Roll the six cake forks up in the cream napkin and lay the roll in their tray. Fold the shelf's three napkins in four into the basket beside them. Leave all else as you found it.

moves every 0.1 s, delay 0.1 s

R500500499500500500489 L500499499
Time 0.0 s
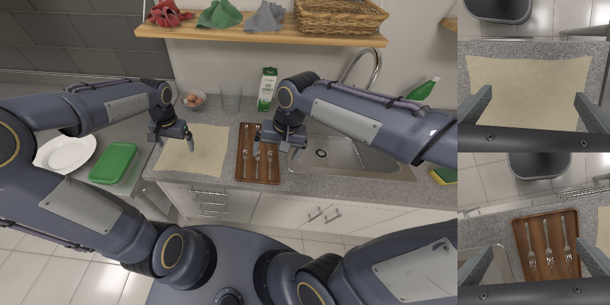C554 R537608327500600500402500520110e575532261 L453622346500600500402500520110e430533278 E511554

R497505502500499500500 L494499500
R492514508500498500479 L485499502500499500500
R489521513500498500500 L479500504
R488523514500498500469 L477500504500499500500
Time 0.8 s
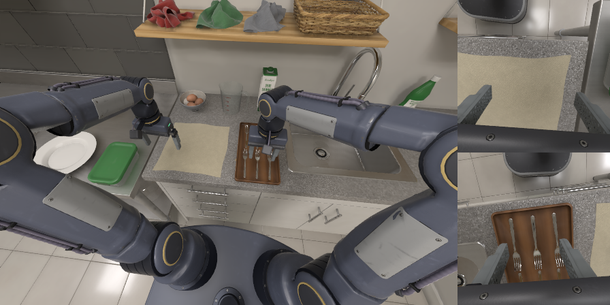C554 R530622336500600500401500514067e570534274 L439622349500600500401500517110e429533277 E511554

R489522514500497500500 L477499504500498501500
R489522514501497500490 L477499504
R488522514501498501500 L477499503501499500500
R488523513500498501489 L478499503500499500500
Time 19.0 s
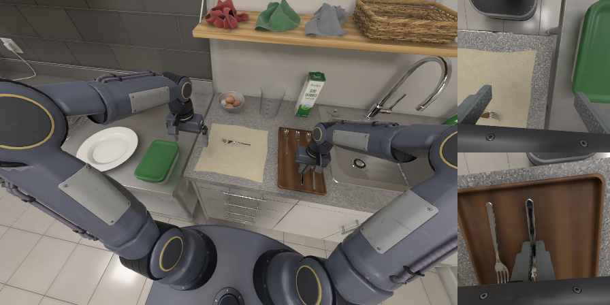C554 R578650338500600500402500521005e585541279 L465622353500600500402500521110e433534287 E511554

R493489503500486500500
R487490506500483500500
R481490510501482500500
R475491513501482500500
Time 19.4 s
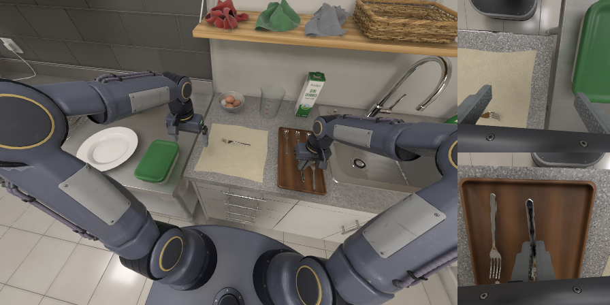C554 R575645340500600500400500504005e585540277 L465622353500600500402500521110e433534287 E511554

R471493515500482500500
R468493517500482500500
R467494518500482500500
R466495518501482500500
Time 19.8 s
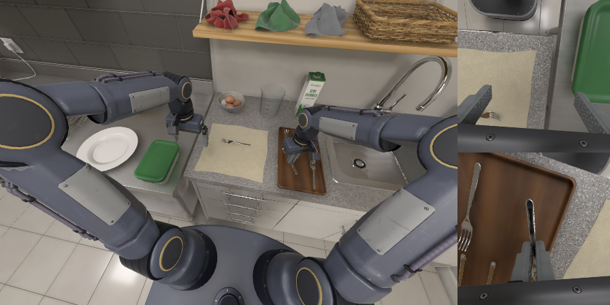C554 R563642346500600500403500478005e582542283 L465622353500600500402500521110e433534287 E511554

R466496518501482500500
R467496518500482500500
R470498516500483500500
R471500516501483500500
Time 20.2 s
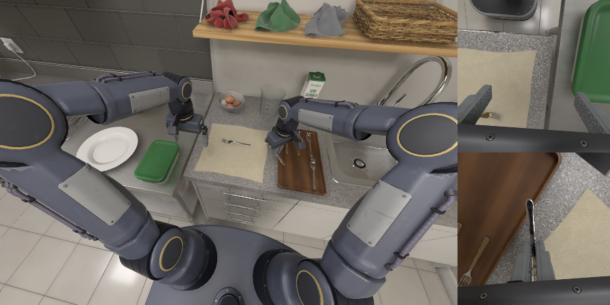C554 R549640355500600500412500453005e577545291 L465622353500600500402500521110e434534287 E511554

R470501516501482500500
R468503517500482500500
R467505517500482500500
R467507518500482500500
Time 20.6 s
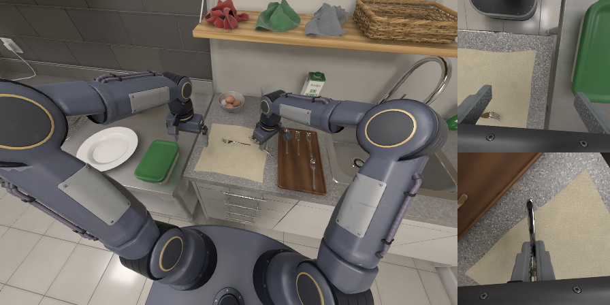C554 R536641362500600500427500431005e571550300 L465622353500600500402500521110e434534287 E511554

R467508518501482501500
R469509517501483501500
R471509516501483500500
R474510514500482500500
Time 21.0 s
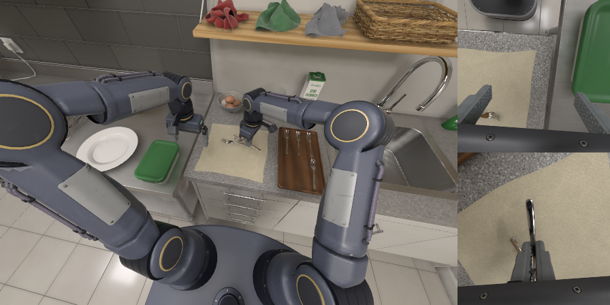C554 R522645370500600500448500415005e563558309 L465622353500600500402500521110e434534287 E511554

R479510511500482500500
R485509508501482500500e492517512
R491508504501484500500
R496509501500490500500
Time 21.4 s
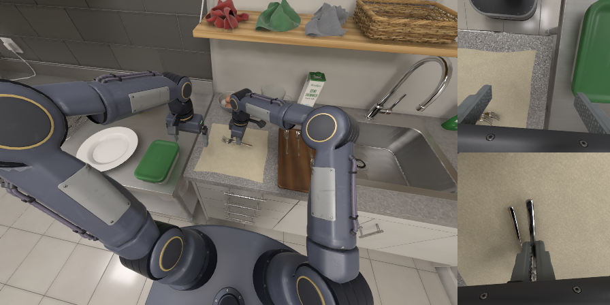C554 R513649375500600500472500404005e557566315 L465622353500600500402500521110e434534287 E511554

R499509500
R500509499
R501509499
R501509499
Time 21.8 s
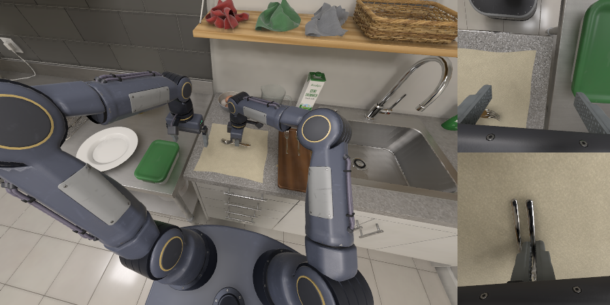C554 R511653376500600500481500402005e556569317 L465622353500600500402500521110e434534287 E511554

R501508499
R501505498
hold
R501499499
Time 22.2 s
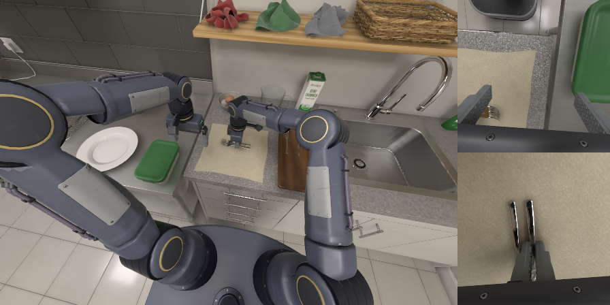C554 R511657376500600500481500402005e556570317 L465622353500600500402500521110e434534287 E511554

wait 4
R501499499
hold
hold
R501499499500500501510
R501499499500500501508
hold
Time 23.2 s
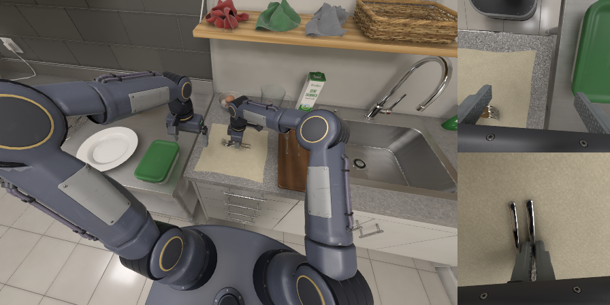C554 R512657376500600500481500402005e556570318 L465622353500600500402500521110e434534287 E511554

hold
hold
hold
hold
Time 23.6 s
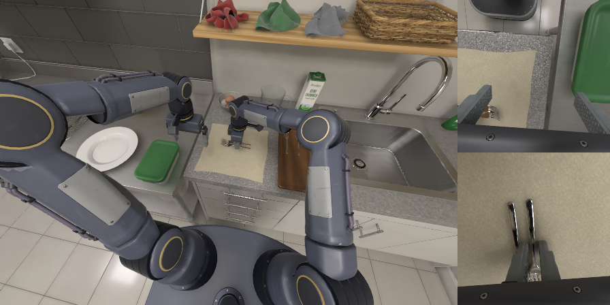C554 R512657376500600500481500402013e557570318 L465622353500600500402500521110e434534287 E511554

hold
R500493498501501500500
R500487498501503500500
R500484499500504500500
R502485499500505500503
R507486496500510500500
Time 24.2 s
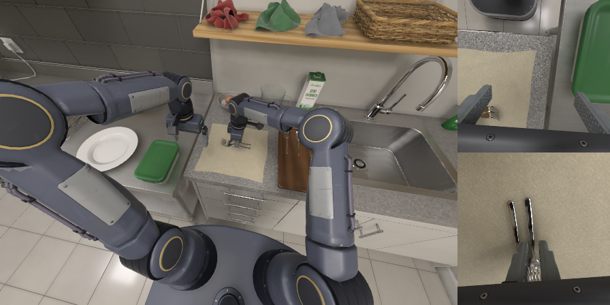C554 R512653376500600500477500403013e557568316 L465622353500600500402500521110e434534287 E511554

R513486492500516500506
R523486487500519500500
R533486483500520500500
R541487479500520500500
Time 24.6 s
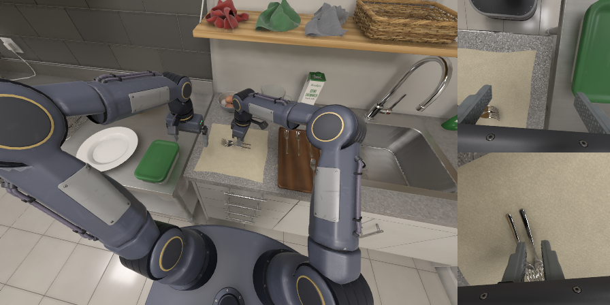C554 R517647373500600500458500409019e560562312 L465622353500600500402500521110e434534287 E511554

R545488476499519500505
R548489475499519500500
R548490475500520500503
R546493475500520500500
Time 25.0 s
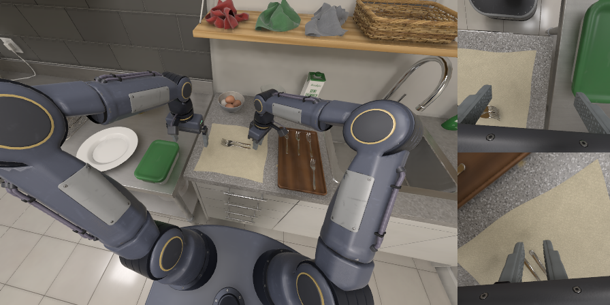C554 R535642364500600500434500425024e572552301 L465622353500600500402500521110e434534287 E511554

R542496477500519500500
R540498479499519500500
R538500480499519500500
R539503479500518500500
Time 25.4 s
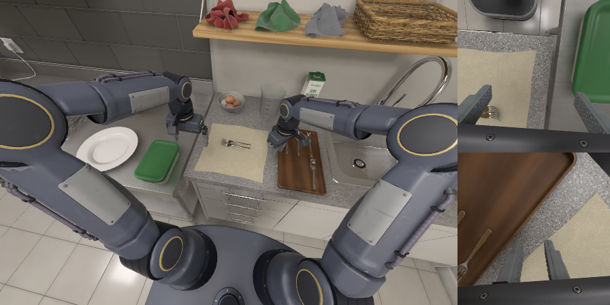C554 R554640354500600500415500447027e580545290 L465622353500600500402500521110e433534287 E511554

R541504478500518500500
R542505478500519500500
R541506479500519499500
R537507480500518499500
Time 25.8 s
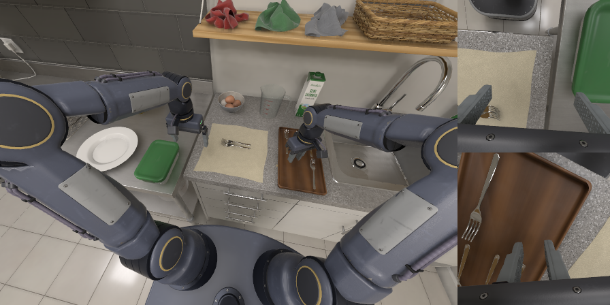C554 R571642346499600500404499473027e585542280 L465622353500600500402500521110e433534287 E511554

R534508482500518500500
R530508484500518500500
R525508486500518500503
R517509490499518500500
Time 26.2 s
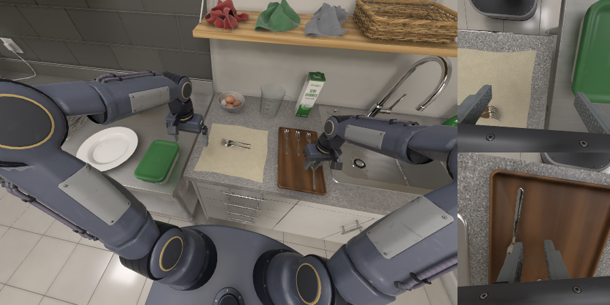C554 R586646338500600501400500500027e588541275 L465621353500600500402500521110e433534287 E511554

R512509493500517500500
R506508497500511500500
R501509498
R499510499e504505506
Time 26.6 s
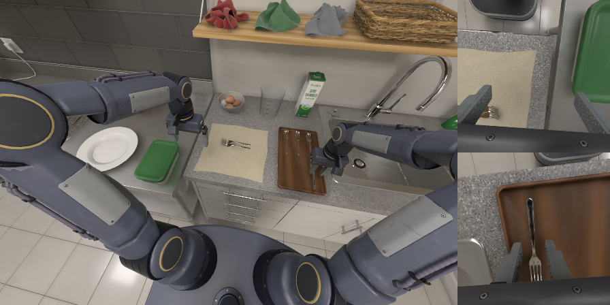C554 R591650336500600500402500522030e589541275 L465622353500600500402500521110e433534287 E511554

R500511499
R500511499
R499511499
R499506499
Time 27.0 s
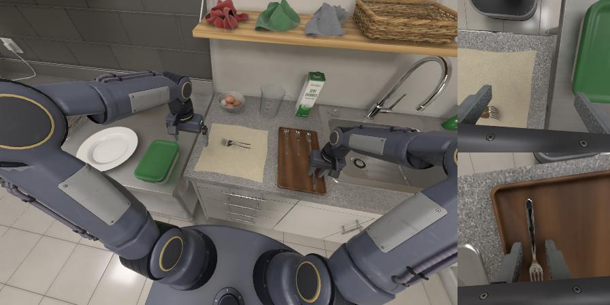C554 R591654336500600500403500523030e591543277 L465621353500600500402500521110e433534287 E511554

hold
R500499499
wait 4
R499500500
hold
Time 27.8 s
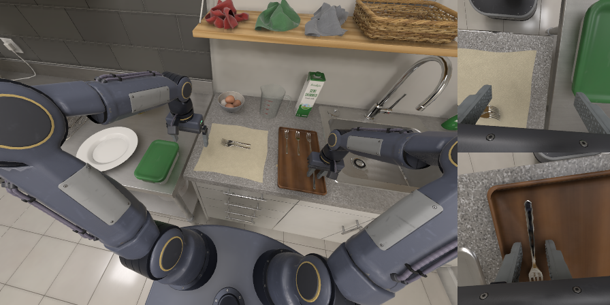C554 R591656336500600500403500523030e591544278 L465621353500600500402500521110e433534287 E511554

hold
hold
R500499499500500500470
hold
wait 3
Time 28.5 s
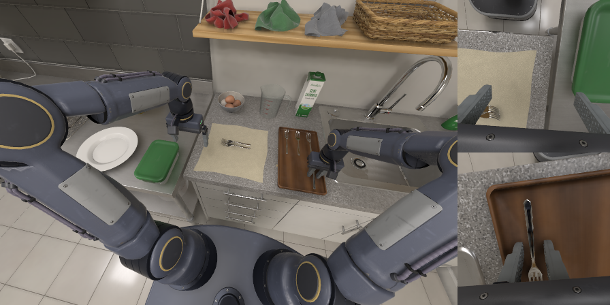C554 R591656336500600500403500523019e591544279 L465621353500600500402500521110e433534287 E511554

hold
hold
hold
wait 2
R499490499
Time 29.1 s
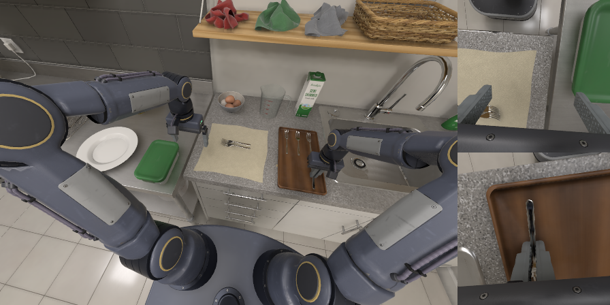C554 R591656336500600500403500523005e591544279 L465621353500600500402500521110e433534287 E511554

R499480499
R500478499
R499481499500499500500
R496485501500492500500
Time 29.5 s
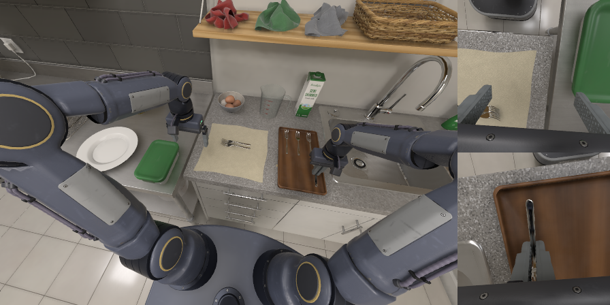C554 R591649336500600500403500522005e590542275 L465621353500600500402500521110e433534287 E511554

R491488504500485500500
R484491508500483500500
R478491511500482500500
R471492515500482500500
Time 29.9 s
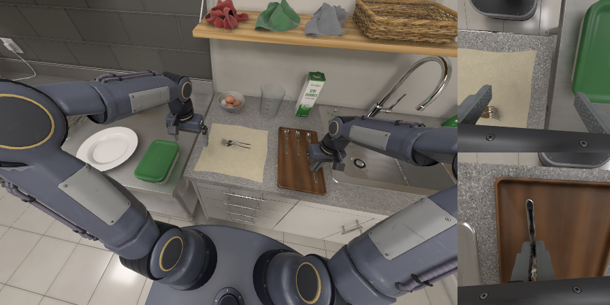C554 R586645338500600500400500502005e589541274 L465621353500600500402500521110e433534287 E511554

R466492518501482500500
R462493519501482500500
R460493520501482500500
R459495521500482500500
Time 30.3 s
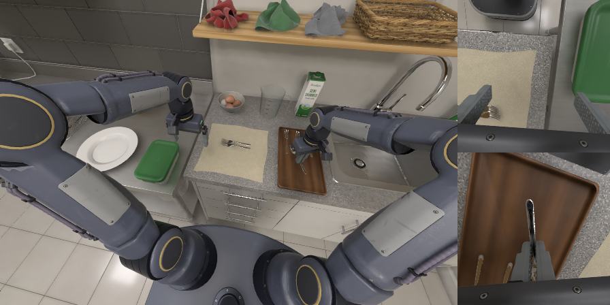C554 R571642346500600500403500475005e586542279 L465621353500600500402500521110e433534287 E511554

R459496521500482500500
R463497520500482500500
R463498519501482500500
R464499518501482500500
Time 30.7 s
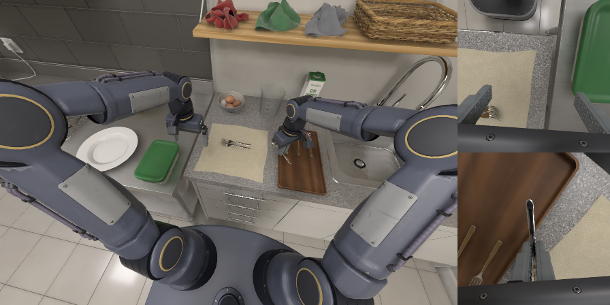C554 R555640355500600500413500451005e581545289 L465621353500600500402500521110e433534287 E511554

R464500518500482500500
R463502519500482500500
R461504521501482500500
R460506521501482500500
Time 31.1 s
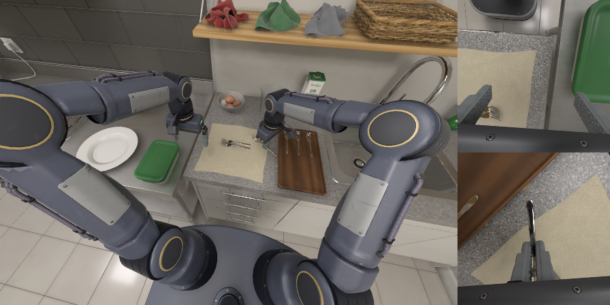C554 R539641364500600500429500430005e574550299 L465621353500600500402500521110e433534287 E511554

R460507521500482501500
R462507519500482500500
R465507518501482500500
R469508515501482500500
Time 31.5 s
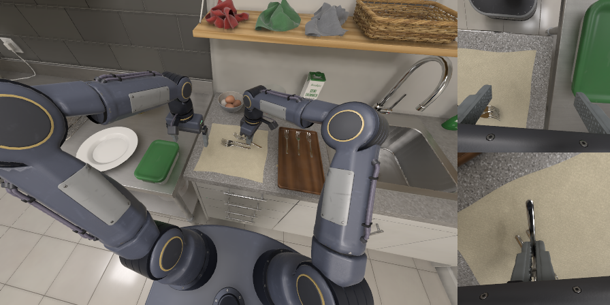C554 R522644372500600500451500413005e564559309 L465621353500600500402500521110e434534287 E511554

R475508513500482501500
R482508509500483501500
R489508505501484500500
R495508502501489500500
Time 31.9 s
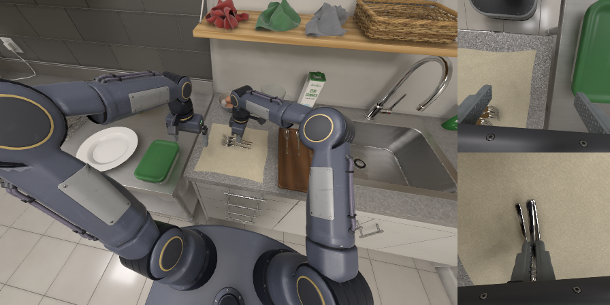C554 R513648378500600500475499403005e556567315 L465621353500600500402500521110e434534286 E511554

R499508500
R501508499
R501509498
R501509499
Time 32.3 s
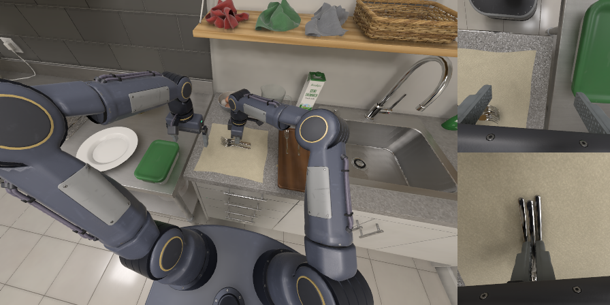C554 R512652378500600500481500402005e555569317 L465621353500600500402500521110e434534287 E511554

R501509499
R501505499
hold
hold
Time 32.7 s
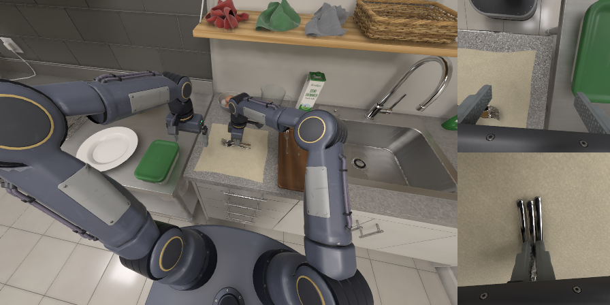C554 R512655378500600500481500402005e555571318 L465621353500600500402500521110e434534287 E511554

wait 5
R501499499500500500510
R501499499500500500508
hold
hold
hold
hold
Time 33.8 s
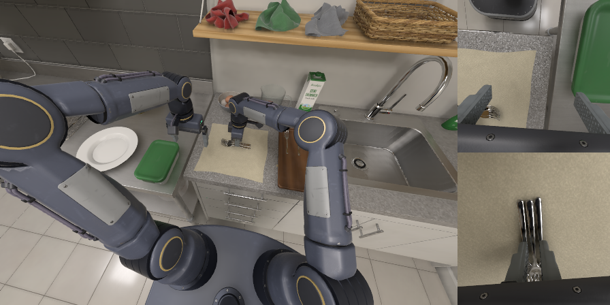C554 R512655378500600500481500402015e555571318 L465621353500600500402500521110e434534287 E511554

hold
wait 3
R501492498500501500500
R501486498500503500500e503497499
R500484499500504500500
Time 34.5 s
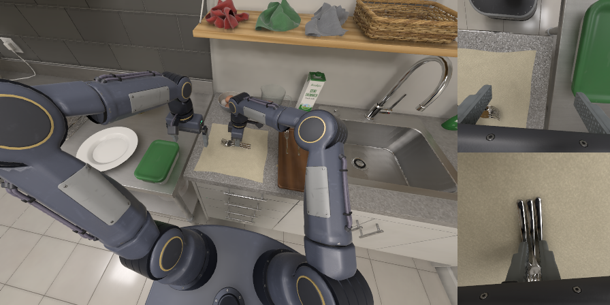C554 R512654378500600500480500402013e555570317 L465621353500600500402500521110e434534287 E511554

R502486499500505500503
R505487499500510500500
R510487499500516500506
R517488499500519500500
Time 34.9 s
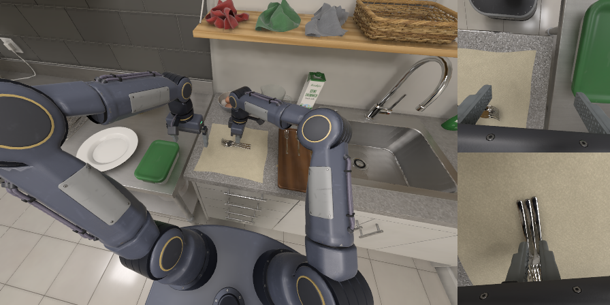C554 R513648378500600500471500404016e556568316 L465622353500600500402500521110e434534287 E511554

R524489499500520500500
R531489500500520500500
R534490499500520500505
R537491499500520500500
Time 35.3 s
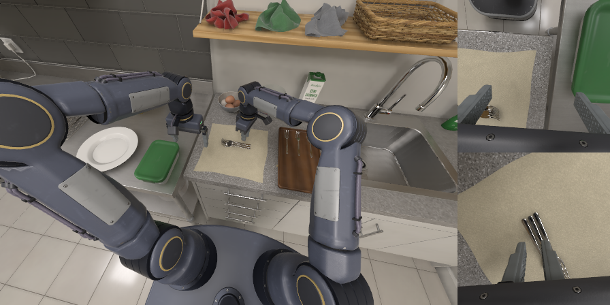C554 R522644379500600500445500416019e561564313 L465622353500600500402500521110e434534287 E511554

R536492500500519500503
R535494500500519500500
R532497499500519500500
R530499499500519500500
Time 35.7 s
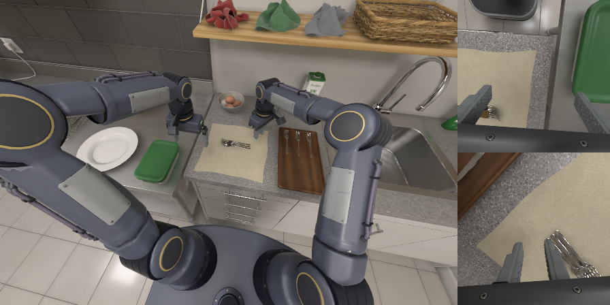C554 R537641379500600500424500436027e568560310 L465622353500600500402500521110e434534287 E511554

R529501499500518500500
R529502500500517500500
R530503500500516500500
R530505500500516500500
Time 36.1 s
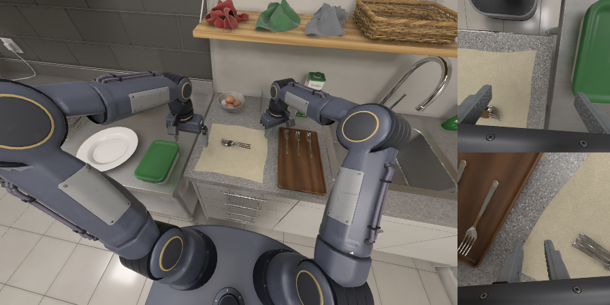C554 R550641379500600500409500459027e573559307 L465622353500600500402500521110e434534287 E511554

R530506499500517500500
R529507499500517500500
R526507499500516500500
R523508500500516499500
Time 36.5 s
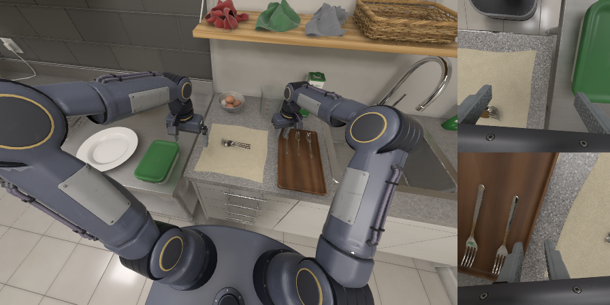C554 R562644379499600500402499482027e577559306 L465622353500600500402500521110e433534287 E511554

R519509500500517500503
R513509499500517500500
R509508499501516500500
R504508499501510500500
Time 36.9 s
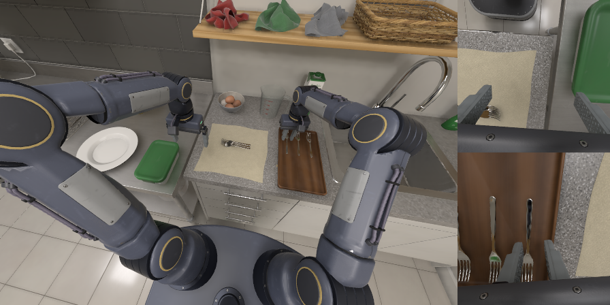C554 R570648379500600500400500507028e579561307 L465622353500600500402500521110e433534287 E511554

R501509499
R500510499
R500511499
R500512498
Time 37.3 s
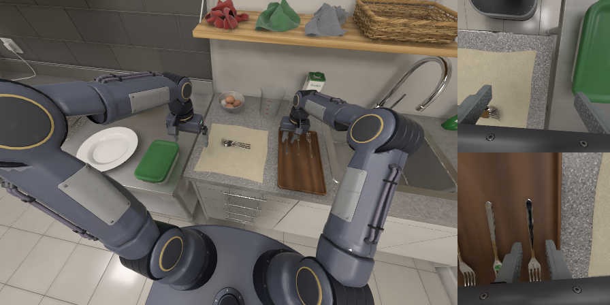C554 R571652380500600500401499516030e579562308 L465622353500600500402500521110e433534287 E511554

R500511499
R500506499
hold
hold
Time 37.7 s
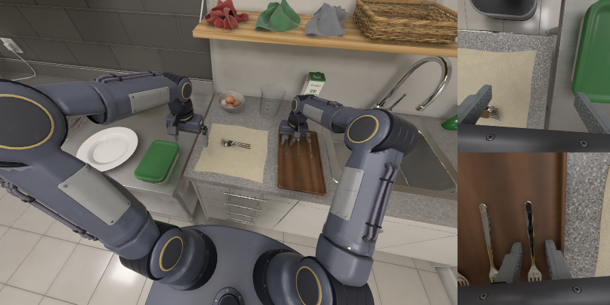C554 R571656379500600500401500515030e579563309 L465622353500600500402500521110e433534287 E511554

hold
R500499499500500500470
hold
hold
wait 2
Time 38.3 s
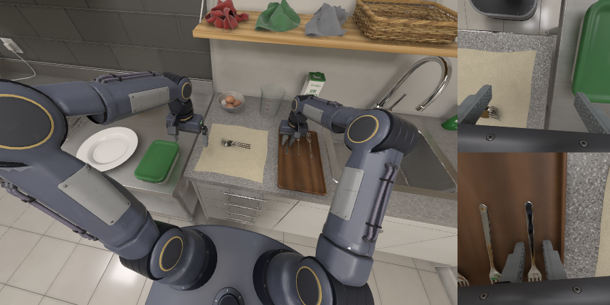C554 R571656379500600500401500515016e579563309 L465622353500600500402500521110e433534287 E511554

hold
hold
hold
R500489499
R500480499
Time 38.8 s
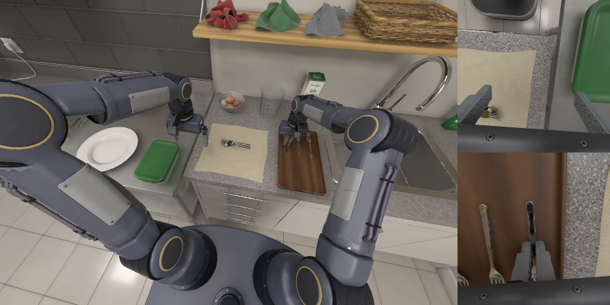C554 R571656379500600500401500515005e579563309 L465622353500600500402500521110e433534287 E511554

R500478499
R499482499500499500500
R497485499500493500500
R494488499500486500500
